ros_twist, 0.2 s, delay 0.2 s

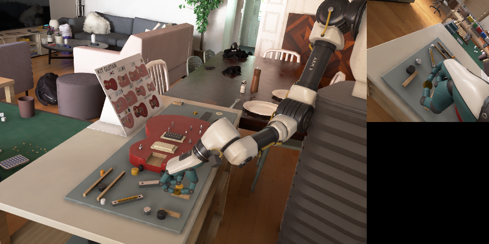R 533 -304 55, 0 0 -100, 66 -75 0, 8, tips 18 30 106, 18 63 108, 6 44 68, -10 40 60, -21 40 54. Base. Camera 1085 203 604, -67 -62 -40, -70 71 9

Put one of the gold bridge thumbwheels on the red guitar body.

twist: {linear: {x: -0.217, y: -0.081, z: 0.020}, angular: {x: -0.02, y: 0.01, z: -0.08}}
gripper: {position: 0.000}
thumb: {thumb_x: 0.000, thumb_y: 0.000, thumb_z: 0.000}
index: {index_x: 0.000, index_y: 0.000, index_z: 0.000}
middle: {middle_x: 0.000, middle_y: 0.000, middle_z: 0.000}
ring: {ring_x: 0.000, ring_y: 0.000, ring_z: 0.000}
little: {little_x: 0.000, little_y: 0.000, little_z: 0.000}
cmd_vel: {linear: {x: 0.000, y: 0.000}, angular: {z: 0.00}}
